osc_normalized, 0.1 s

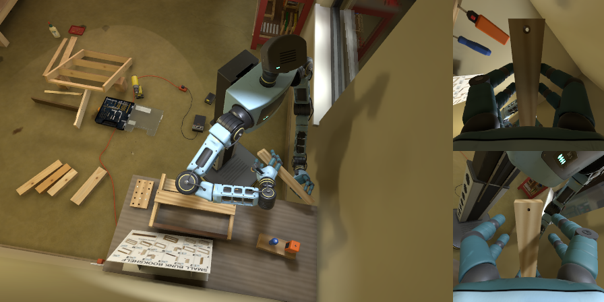R 254 -170 382, -51 75 -42, 33 62 71, 70, tips 18 -44 131, 19 43 131, -19 43 131, -19 -42 131. L 479 -91 204, 52 -74 42, 33 63 70, 30, tips 19 21 130, 19 -25 131, -19 -25 131, -19 21 130. Base. Camera 363 -667 1441, -23 34 -91, 72 69 8

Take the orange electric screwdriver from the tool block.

[0.075, -0.065, 0.023, -0.014, -0.034, 0.000, -0.26, 0.000, 0.000, 0.000, 0.000, 0.000, 0.000, 0.000, 0.000, 0.000, 0.000, 0.000, 0.000, 0.000, 0.000, 0.000, 0.000, 0.000, 0.000, 0.72, 0.000, 0.000, 0.000, 0.000, 0.002, -0.007, 0.000, -0.004, -0.007, 0.000, 0.000, 0.000, 0.000, 0.000, 0.000]
